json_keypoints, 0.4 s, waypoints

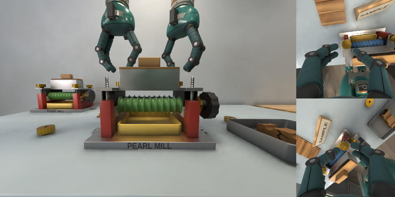R 477 -87 167, -1 0 -100, -74 -67 1, 28, tips 0 -23 143, 12 20 144, -12 25 146. L 472 85 169, 1 0 -100, -16 -99 0, 37, tips 0 28 145, 12 -26 146, -12 -27 146. Base. Head 1 6. Camera 187 1 106, 99 1 -10, 1 -100 0
{"right": {"points": [478.4, -87.3, 286.6, 494.9, -70.7, 166.4, 459.1, -103.1, 166.8], "thumb": [0.0, -23.0, 143.3], "index": [11.5, 20.0, 144.5], "middle": [-11.5, 24.7, 145.8]}, "left": {"points": [470.4, 84.9, 289.5, 467.0, 56.5, 169.5, 476.1, 112.9, 169.5], "thumb": [0.0, 28.1, 145.4], "index": [11.5, -25.6, 146.1], "middle": [-11.5, -26.6, 146.0]}, "base": [0.0, 0.0, 0.000], "head": [0.012, 0.101]}

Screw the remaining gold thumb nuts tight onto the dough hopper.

{"right": {"points": [485.0, -189.2, 218.9, 495.3, -164.0, 98.8, 472.0, -214.6, 99.0], "thumb": [0.0, -27.0, 145.3], "index": [11.5, 26.0, 146.5], "middle": [-11.5, 26.4, 146.9]}, "left": {"points": [438.2, 162.6, 244.7, 439.4, 133.7, 124.7, 438.2, 191.0, 124.6], "thumb": [0.0, 27.0, 145.7], "index": [11.5, -26.1, 146.9], "middle": [-11.5, -26.3, 147.0]}, "base": [0.1, -0.1, 0.000], "head": [0.009, 0.101]}
